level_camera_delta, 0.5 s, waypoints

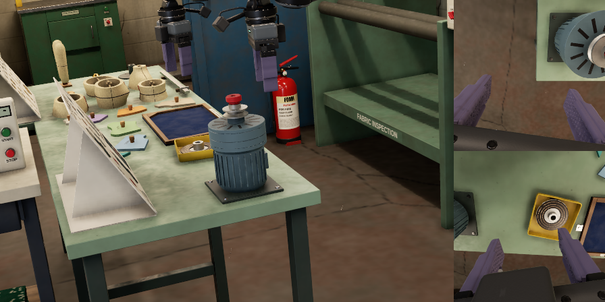R -164 387 1890, 0 100 0, -53 0 85, 73. L 45 362 1556, 0 100 0, -12 0 99, 94. Base. Camera 644, -3 31 95, 99 11 0

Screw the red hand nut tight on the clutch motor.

done
